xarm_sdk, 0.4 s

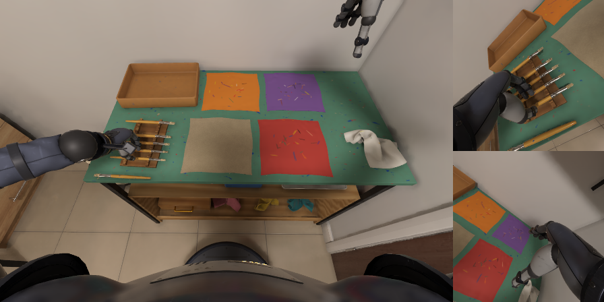R 552 -261 1177, 0 0 -100, 100 0 0, 96, tips 15 -12 123, 21 106 124, 4 106 125, -13 107 122, -28 104 102. L 462 310 842, 0 0 -100, -100 6 0, 22, tips 15 -28 124, 24 -65 125, 6 -65 125, -9 -40 66, -21 -39 59. Base. Head 0 58. Camera 119 0 1403, 53 0 -85, 0 -100 0
right.set_servo_cartesian([551.7, -261.0, 1177.1, -180.0, 0.0, 90.0])
right.set_gripper_position(850)
right.move_thumb(14.9, -12.0, 123.1)
right.move_index(21.1, 105.6, 124.2)
right.move_middle(3.9, 106.3, 125.3)
right.move_ring(-12.5, 106.7, 121.6)
right.move_little(-28.2, 104.4, 102.2)
left.set_servo_cartesian([462.0, 310.4, 842.5, -180.0, 0.1, -93.3])
left.set_gripper_position(192)
left.move_thumb(15.2, -28.5, 124.2)
left.move_index(23.6, -65.0, 124.9)
left.move_middle(5.8, -65.3, 125.4)
left.move_ring(-9.5, -40.1, 66.2)
left.move_little(-21.1, -39.4, 59.4)
base.move(0.0, 0.0, 0.0)
head.move(0.1, 58.1)

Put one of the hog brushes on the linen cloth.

right.set_servo_cartesian([551.9, -260.9, 1177.0, -180.0, 0.0, 90.0])
left.set_servo_cartesian([460.6, 310.6, 815.1, -179.9, 0.1, -93.3])
left.set_gripper_position(193)
left.move_thumb(15.1, -28.1, 123.9)
left.move_index(23.6, -65.4, 124.7)
left.move_little(-21.1, -38.8, 59.9)
head.move(0.2, 58.0)
